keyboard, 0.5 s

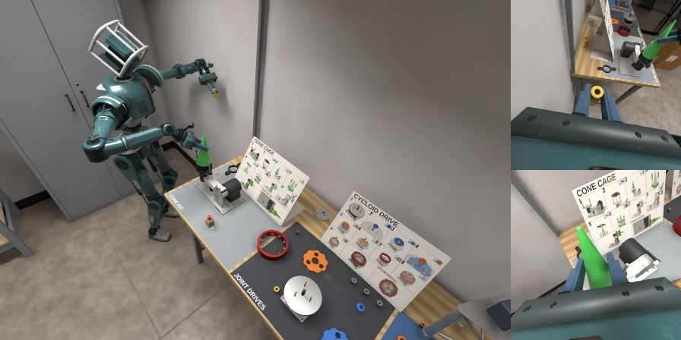R -223 807 1056, 76 61 23, 31 -4 -95, 39. L -227 737 1550, 49 58 -66, -80 0 -60, 19. Base. Camera 1088, 3 67 74, 100 -5 0

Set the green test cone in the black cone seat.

R> a6 f2 s5 x13 L> x10
